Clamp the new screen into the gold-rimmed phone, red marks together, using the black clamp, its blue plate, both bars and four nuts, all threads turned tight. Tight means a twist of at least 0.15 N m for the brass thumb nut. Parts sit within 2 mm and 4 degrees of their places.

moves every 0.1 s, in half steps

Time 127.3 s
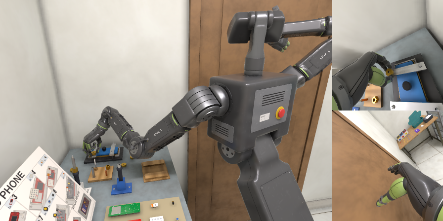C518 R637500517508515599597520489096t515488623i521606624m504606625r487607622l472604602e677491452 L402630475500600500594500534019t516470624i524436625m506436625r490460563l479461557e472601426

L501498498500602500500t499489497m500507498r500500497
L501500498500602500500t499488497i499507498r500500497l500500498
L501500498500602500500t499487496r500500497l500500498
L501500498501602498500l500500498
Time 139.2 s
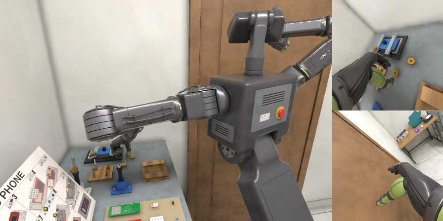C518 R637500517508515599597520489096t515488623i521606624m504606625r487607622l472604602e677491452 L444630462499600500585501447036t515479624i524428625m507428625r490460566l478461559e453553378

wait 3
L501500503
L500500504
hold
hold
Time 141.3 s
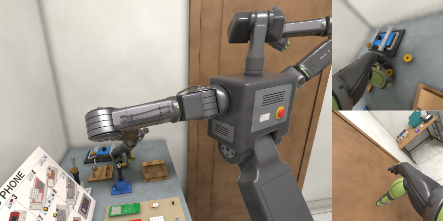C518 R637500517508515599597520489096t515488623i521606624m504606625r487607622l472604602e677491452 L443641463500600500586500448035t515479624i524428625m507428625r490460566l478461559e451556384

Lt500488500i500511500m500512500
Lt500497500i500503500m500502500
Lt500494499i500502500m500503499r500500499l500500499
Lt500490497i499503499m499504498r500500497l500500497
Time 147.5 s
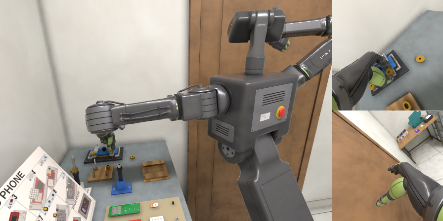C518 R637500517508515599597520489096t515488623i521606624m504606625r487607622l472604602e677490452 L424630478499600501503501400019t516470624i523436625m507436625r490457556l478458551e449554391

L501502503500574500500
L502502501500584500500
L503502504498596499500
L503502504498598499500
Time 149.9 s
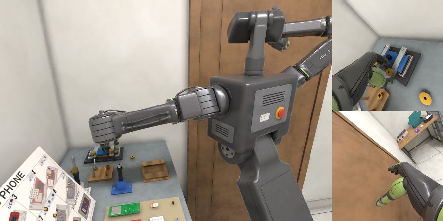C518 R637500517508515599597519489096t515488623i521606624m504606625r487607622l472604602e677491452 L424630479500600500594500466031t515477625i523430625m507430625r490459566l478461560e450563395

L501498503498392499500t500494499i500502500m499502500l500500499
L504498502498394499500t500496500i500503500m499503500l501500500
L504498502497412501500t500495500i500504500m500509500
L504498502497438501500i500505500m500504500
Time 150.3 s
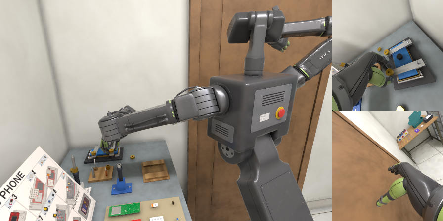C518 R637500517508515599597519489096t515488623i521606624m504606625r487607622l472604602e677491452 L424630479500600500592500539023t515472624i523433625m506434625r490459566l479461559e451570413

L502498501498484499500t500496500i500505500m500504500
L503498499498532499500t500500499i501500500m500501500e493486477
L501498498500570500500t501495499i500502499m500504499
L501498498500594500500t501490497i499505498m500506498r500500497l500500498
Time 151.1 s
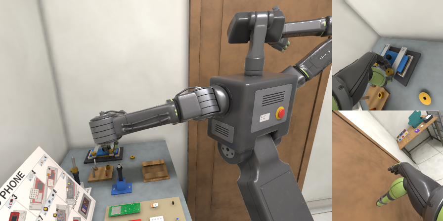C518 R637500517508515599597519489096t515488623i521606624m504606625r487607622l472604602e677491452 L424630479500600499586500449018t516469624i524436625m506436625r490459562l479461556e450562392

L500498500502588501500r500500497
L500498500502572501500
L500498500501562498500r500499497l500500498
L500498500501560498500
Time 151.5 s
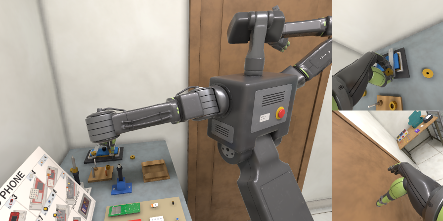C518 R637500517508515599597519489096t515488623i521606624m504606625r487607622l472604602e677491452 L424630478499600500549500413018t516469624i524436625m506436625r490460559l480461554e451558386

L500498500500560500500
L501498503499558502500r499499498l500499499
L501498503500558500500
L501498503500566500500
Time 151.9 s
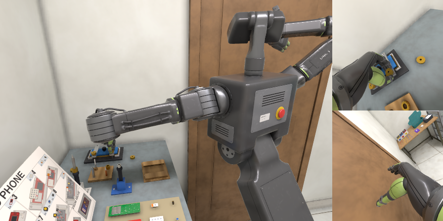C518 R637500517508515599597520489096t515488623i521606624m504606625r487607622l472604602e677491452 L424630478499600500502500400018t516469624i524436625m506436625r490458557l479460552e450559389

L501498503502578501500t499488497r500499499l500499499e497534545
L501498503502586501500
L501498503500596500500
L503498504500600500500
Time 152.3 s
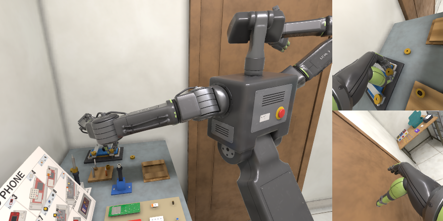C518 R637499517508515599597519489096t515488623i521606624m504606625r487607622l472604602e677491452 L424630478499600501443500418018t516469624i524436625m506436625r490457556l478459551e450566402

L503498504500584500500
L504498502498560499500
L504498502497532501500
hold
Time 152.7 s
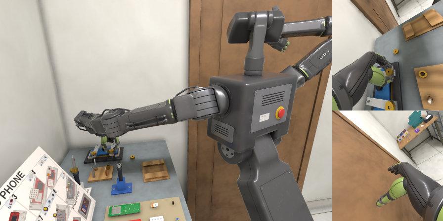C518 R636500517508515599597519489096t515488623i521606624m504606625r487607622l472604602e677491452 L424630479500600502413501451018t516470624i524436625m506437625r490457556l478459551e451568418

Lt498488496l500499500
hold
L504498502500496500500t499491497i499503499m500504498
L504498502500478500500t500497500i500501500m500501500l500501500
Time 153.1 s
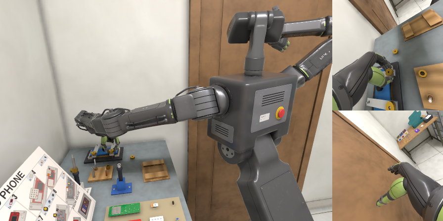C518 R636500517508515599597519489096t515488623i521606624m504606625r487607622l472604602e677491452 L424630479500600501413500452018t515470624i524436625m506437625r490457556l478458551e451568418

L502498501499454502500t501501500i500498500m500498500
L502498501499424502500t501503500i500496500m500496500
L503498499500406500500t501505500i500494500m500494500r500500501
L504496497500406500500t501505500r500501502l501500501
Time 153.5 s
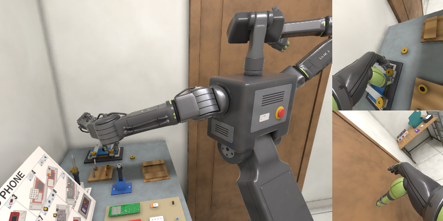C518 R636500517508515599597519489096t515488623i521606624m504606625r487607622l472604602e677491452 L424630479499600500448499415027t515474624i524432625m506433625r490457556l478459551e450567400

L504496497502412501500t500503500i500498500r500502506l501501505
L503498499502422501500r500501504l501501504
L502498501500432500500
L502498501500436500500i500500501r500500502l501502503
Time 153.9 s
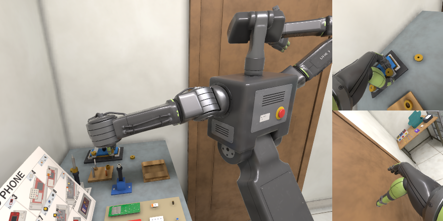C518 R637500517508515599597520489096t515488623i521606624m504606625r487607622l472604602e677491452 L424630478498600499504500400032t516477624i524430625m506430625r490459561l478460555e451562388

L502498501502438501500
L502498501502438501500r500500502
L502498501500436500500r500500502l500500501e503512499
L502498501500434500500r500500502e505528504
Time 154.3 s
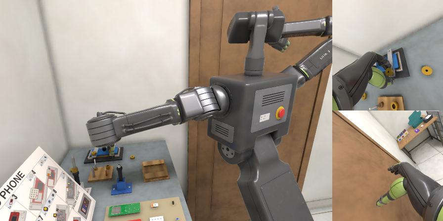C518 R637499517508515599597519489096t515488623i521606624m504606625r487607622l472604602e677491452 L425630478499600499548500412032t516477624i524430626m506430625r490459563l479462558e451561385

L501498503500422500500r500500502l500499501e506546516
L499498502500404500500
L499498502502394501500r500501501l500499501
L500496504501392503500t499498500i500502500m500502500
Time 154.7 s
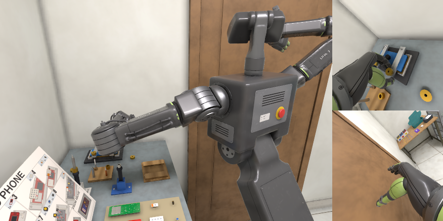C518 R637500517508515599597519489096t515488623i521606624m504606625r487607622l472604602e677491452 L424630478500600500592500461032t516477624i524430626m506430625r490459565l479461559e452571392

L501498503499392502500t500496499i499503499
L501498503498394499500t500499500i500503500m500501500
L502498501498408499500t500496500i500505500m500505500
L504498502497430501500
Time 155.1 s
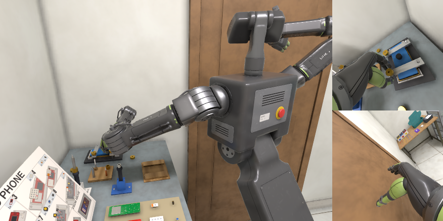C518 R637500517508515599597520489096t515488623i521606624m504606625r487607622l472604602e677491452 L424630479500600500594500535026t515474624i524434626m506433625r490460566l478461559e455581411

L502498501497474501500t500496500i500506500m500505500
L503498499498522499500t500496500i500501500m499500500e493488481
L501498498500564500500t500496500
L501498498501592498500t500497499i499505499m500502499
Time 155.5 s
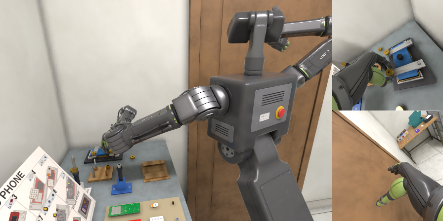C518 R637500517508515599597519489096t515488623i521606624m504606625r487607622l472604602e677491452 L424630479499600500594501535021t515471625i524435626m506435625r490460566l478461559e455580409

L501500498498604499500t500492498i499508498m500506498r500499498l501500498
L501498498500606500500t500487496i498510497m500508497r500500497
L503498499501608498500m500506498r500500497l501500497
L503498499501608498500t500486496i498509497m500506498r500500497e495442436
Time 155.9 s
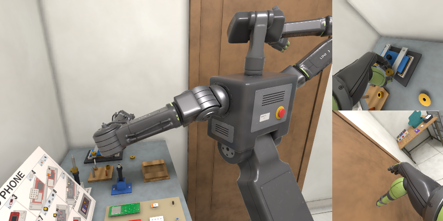C518 R637500517508515599597519489096t515488623i521606624m504606625r487607622l472604602e677491452 L424630479499600499587500451018t516470624i524437626m506437625r490460563l479461557e453571391

L503498499500596500500r500500497l500500498
L503498499500580500500m500507498r500500497l500500498
L500498500501570498500t499487496i499510497r500500497l500499498
L500498500501566498500
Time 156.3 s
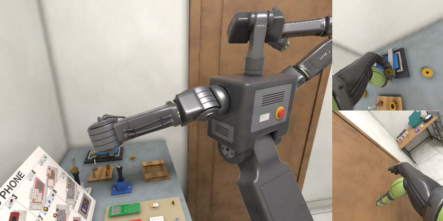C518 R637500517508515599597519489096t515488623i521606624m504606625r487607622l472604602e677491452 L424630479498600499547500412018t516470624i524437626m506437625r490460560l479461555e452564385

L500498500500564500500r500499498l500499498
L500498500500564500500
L500498500501568498500
L500498500501576498500t500487496r499499498l500499499
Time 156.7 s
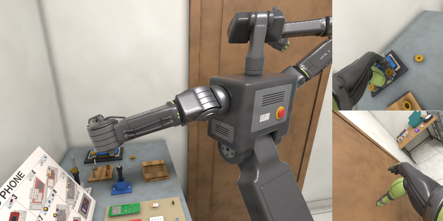C518 R637500517508515599597519489096t515488623i521606624m504606625r487607622l472604602e678491452 L424630479499600500494500400017t515470624i524438626m506437625r490459558l479459552e452566389

L502498501502584501500e497524558
L501498503502592501500
L501498503499600502500r500498499l500499499
L502498501499590502500
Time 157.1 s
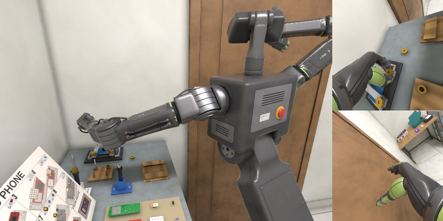C518 R637499517508515599597519489096t515488623i521606624m504606625r487607622l472604602e677491452 L424630479499600501433500426018t515470624i524438626m506438625r490458556l478458551e451572406

L502498501500570500500t500487496i498507498m500505498
L502498501497528501500t500494498i499503499m500502499r500501500
L502498501497480501500t500501500i500499500m500499500l500501501
L500498500499438502500t500502500i501497500m500497500e492498417
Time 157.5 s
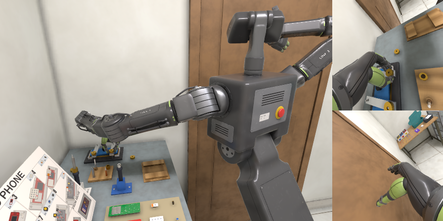C518 R636500517508515599597519489096t515488623i521606624m504606625r487607622l472604602e677491452 L424630479500600501419500442020t515472624i524438626m506437625r490458556l478458551e452572414

L501498498499408502500t500503500i500495500m500495500
L502498496500402500500t500505500i500492500m500494500r500501503l500500501
L503496499502410501500t500503500i499494500m500495500r500501504l501503503
L502496501501418503500i500497500r500501507l501502504
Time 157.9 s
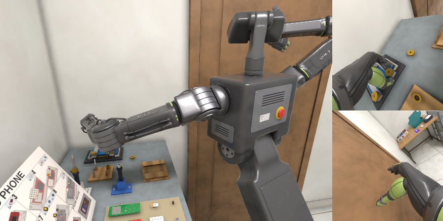C518 R637499517508515599597519489096t515488623i521606624m504606625r487607622l472604602e677491452 L424630478499600500465500406030t515476624i524431626m506432625r490459558l478459552e451569393

L502498501501426503500
L502498501502432501500r500500504
L504498500501434498500r500500502l500500502
L504498500501434498500r500500502
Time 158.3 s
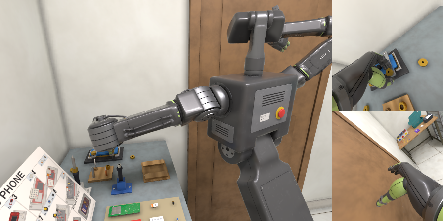C518 R637500517508515599597519489096t515488623i521606624m504606625r487607622l472604602e677491452 L424630478498600500518500402032t515477624i524429626m506430625r490459564l478461556e452564385

L504498502500432500500i499501500r500500502e504514495
L501500503500430500500l501500502e507534503
L499498502500420500500
L499498502499406502500e506550538
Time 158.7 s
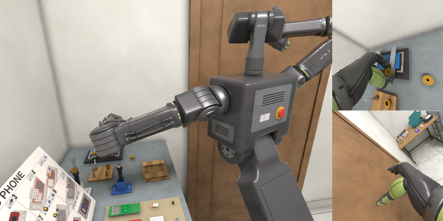C518 R637499517508515599597519489096t515488623i521606624m504606625r487607622l472604602e677491452 L425630478500600499570500428032t515477624i523430626m506430625r490460566l479461559e453569386

L500496504501398503500l500500501
L501498503499394502500t500499500i500502500
L499498502500392500500t500497500m500501500
L501498503500392500500t501493499i500504499m500503499r500500498l500500499
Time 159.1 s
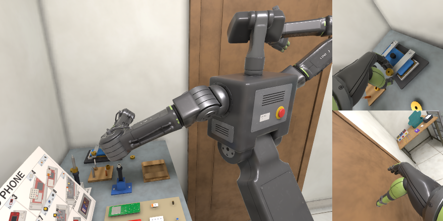C518 R637500517508515599597519489096t515488623i521606624m504606625r487607622l472604602e677491452 L424630479500600501600500498030t515476624i523432626m506430625r490460566l479461559e455581401

L504498502497406501500t500494500i500506500m501510500r500501500l501500500
L504498502496428500500t500497500m501506500
L502498501498470499500t500498501i500499500m500500501r500500501l500500501
L504500500498518499500t501497499i500501499m499500499r500499500e492490483
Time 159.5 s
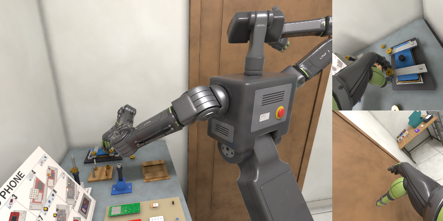C518 R637500517508515599597519489096t515488623i521606624m504606625r487607622l472604602e677491452 L424630479499600500588501547021t515471624i524435626m507435626r490460566l479461559e459587415

L503500499500560500500t501493498i499504498m499504498r500499498l500500498
L501500498501588498500t501488496i499508498m500506497r500500497
L501498498501602498500t500493498i500505499m500503499r500500497l501500497
L501498498500606500500t499492498m500503499r500500497l501499497
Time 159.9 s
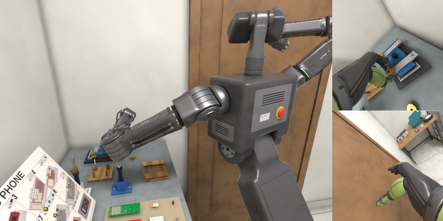C518 R637500517508515599597520489096t515488623i521606624m504606625r487607622l472604602e677491452 L424630479499600500600501500019t516469624i523435625m506436624r490460564l479461558e455581400

L500498500500608500500t499491498i499506499m500504499r500500497
L500498500500608500500t500490497m500505499r500500497l500500498
L500498500501598498500r500500497l500500498e492442456
L500498500501582498500t500488497i499508498m500507498l500500498
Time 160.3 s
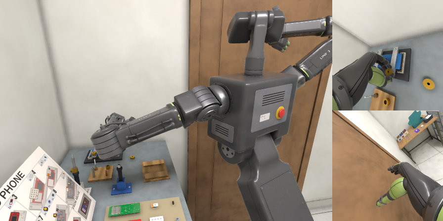C518 R637499517508515599597519489096t515488623i521606624m504606625r487607622l472604602e677491452 L425630479499600499564500423018t515469624i524436625m506435625r490460560l479460554e453569386

L500498500501570498500r500499497l500499498
L500498500500568500500
L500498500500568500500
L500498500500566500500t501489497i499506498m500505498r499499499l500499499
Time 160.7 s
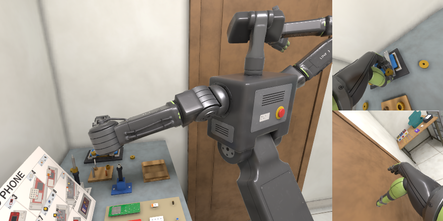C518 R637500517508515599597519489096t515488623i521606624m504606625r487607622l472604602e677491452 L424630478499600500518500402018t515469624i524436625m506436625r490459557l479459552e453567386

L501498503500570500500t501487496i499507498m500506498
L501498503500580500500r500499499l500499499
L501498503500588500500t500489496i499506498m500505498r500499499
L501498503500596500500t500487496i499507498m500506498
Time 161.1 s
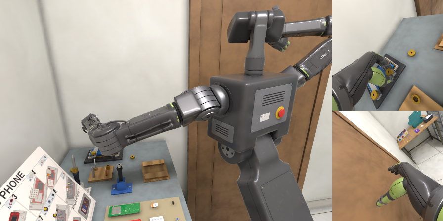C518 R637499517508515599597519489096t515488623i521606624m504606625r487607622l472604602e678491452 L424630478499600500461500408018t515470624i524436625m506436625r490458556l478458551e452572396

L501500503500600500500t500489497i499506498m500505498
L503498504500588500500t500487496i499507498
L503498504500566500500r500499500
L504498502499536502500
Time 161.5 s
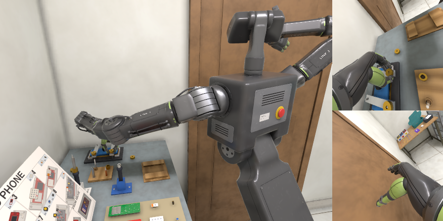C518 R636500517508515599597519489096t515488623i521606624m504606625r487607622l472604602e677491452 L424630479500600502415501448018t515470624i524437625m506437625r490457556l478458551e453573418

L504496502499514502500
hold
hold
L502498501499478502500t501489497i499504499m500503499
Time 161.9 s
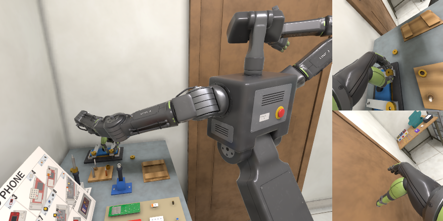C518 R636499517508515599598519489096t515488623i521606624m504606625r487607622l472604602e677491452 L424630479500600502412501453018t515470624i524438625m506437625r490457556l478458551e453573420

L502498501499452502500t500496499i500502500m500501500
L502498501499424502500t500501500i500499500m500499500
L502498501499406502500t500503500i500497500m500497500e498494382
L503498499499404502500t501504500i500495500m500495500
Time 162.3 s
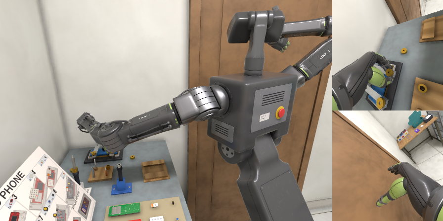C518 R637500517508515599597519489096t515488623i521606624m504606625r487607622l472604602e677491452 L424630479499600500446499416022t514473624i524436625m506436625r490457556l478458551e452574401

L503498499502410501500
L500496500502416501500i500497500m500497500r500502502l500501502
L503498499500424500500t500501500i500498500m500498500r500503504
L504498500500430500500t500501500i499498500r500502507l501502505
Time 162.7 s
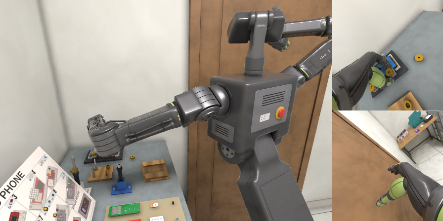C518 R637499517508515599597519489096t515488623i521606624m504606625r487607622l472604602e677491452 L424630478499600499506500400029t515476624i524431625m506431625r490459558l478459552e453568387

L504498502502430501500l500501503e505496480
L504500502502428501500r500501503e509522491
L501498503500426500500m500499500r500500502l501501503e513544501
L499498502500418500500r500500502e514556518
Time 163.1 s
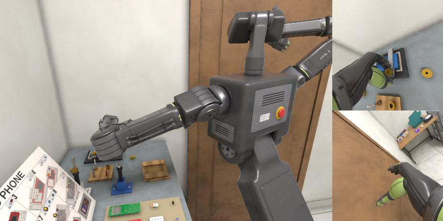C518 R637500517508515599597519489096t515488623i521606624m504606625r487607622l472604602e677491452 L425630479499600500555500416031t515476624i523430625m506430625r490460564l478460556e454572384

L497496501500404500500r500500502l501501503
L499498502500394500500
L499496502499392502500r500500501l500500501
L501498503499392502500t500498500i500501500
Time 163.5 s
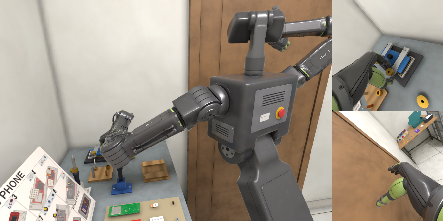C518 R637499517508515599597520489096t515488623i521606624m504606625r487607622l472604602e677491452 L424630478500600500594500466031t515476624i523430625m506429625r490460566l479461559e457585396

L501498503497392501500t501494499i500503499m500503499r500499499l500499499
L504500502498404499500t500491500i500507500m500510500r499500500l500500501
L504498502498426499500t500497501i500504501l500500501
Lt500503501i500503501m500503501r500500501
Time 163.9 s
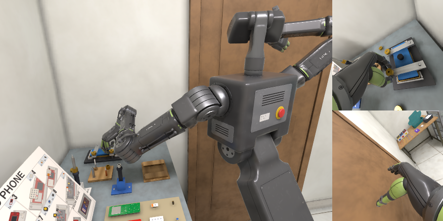C518 R637500517508515599597520489096t515488623i521606624m504606625r487607622l472604602e677491452 L424630479500600500590500544021t514471624i524434626m506436626r490460566l479461560e462593415

L502498501498512499500t501498499i500501499m500499499
L503500499498556499500t501492498i500503498m500503498r500500498l500500498
L501500498500586500500t501487496i499505498m500505497r500500497l501500497e477472412
L501498498500602500500t501490497m500505498r500500497
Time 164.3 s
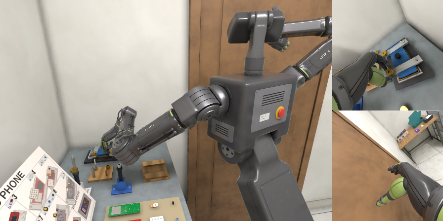C518 R637500517508515599597519489096t515488623i521606624m504606625r487607622l472604602e677491452 L424630479499600500599501512019t516470624i524435625m506436625r490460564l479461558e460590406

L501498498500608500500t500489497i499505499r500500497l501499497
L500498500500608500500r500500497
L500498500501606498500t499489497i499507498m500506498r500500497l500500498
L502498501501600498500r500500497l500500498e484434449
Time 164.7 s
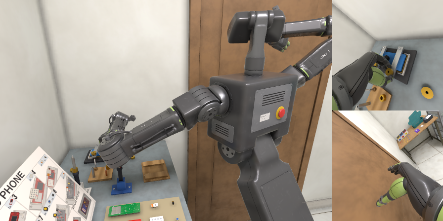C518 R637500517508515599597519489096t515488623i521606624m504606625r487607622l472604602e677491452 L424630478499600499578500437018t516469624i523435625m506436624r490460561l479460555e456579388

L502498501501586498500
L500498500501578498500r500499497l500499498
L500498500501574498500
L499498502502572501500
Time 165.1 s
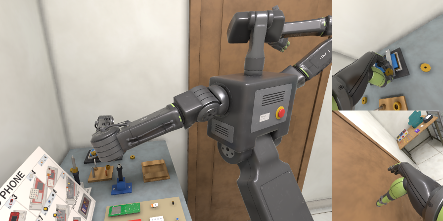C518 R637500517508515599597519489096t515488623i521606624m504606625r487607622l472604602e677491452 L424630478499600499534500406018t515469624i523436625m506436624r490459558l479460553e454571385

L501498503502572501500i499506499r500499499l500499499
L499498502500578500500
L501498503500586500500t500491498i500504499m500504499r500499499l500499499
L501498503500594500500t500492498m500503499r500499499
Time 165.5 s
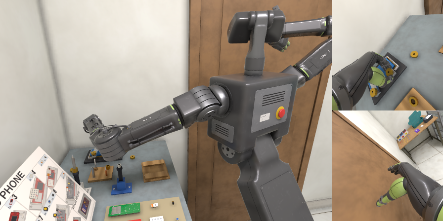C518 R637499517508515599597520489096t515488623i521606624m504606625r487607622l472604602e678491452 L424630478499600500479500402018t515469624i523436625m506436624r490458557l478458552e454576394

L501498503500602500500t500490498m500504499
L503498504500598500500t500489497i499505499r499499499
L503498504499578502500t500488496m500505498e500478599
L504498502499544502500t500493498i499503499m500503499
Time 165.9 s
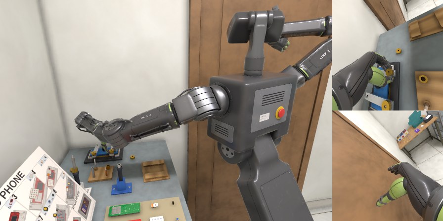C518 R636499517508515599597519489096t515488623i521606624m504606625r487607622l472604602e677491452 L424630479500600501418500443018t516470624i524436625m506437625r490457556l478458551e454576416

L502498501499498502500t500498500i500500499m500499500r501500500
L502498501499454502500t499501500i500498500m500497500
L503498499499420502500t499503500i500496500m500495500
L502498496500402500500t500503499i500495500m500495500e499496380
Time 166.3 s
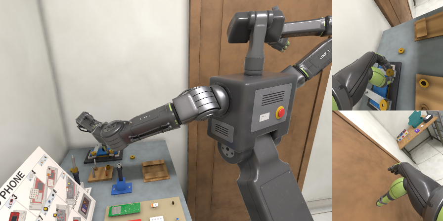C518 R637500517508515599597519489096t515488623i521606624m504606625r487607622l472604602e677491452 L424630479499600501435500424024t515473624i524434625m506434624r491457556l478458551e453577406

L502498496500400500500t501502500i500497500
L503498499500404500500t500502500r500502502l500501502
L504498502502416501500i500499500m500499500r499501504
L504498502502426501500t500501500r499501503l501502505
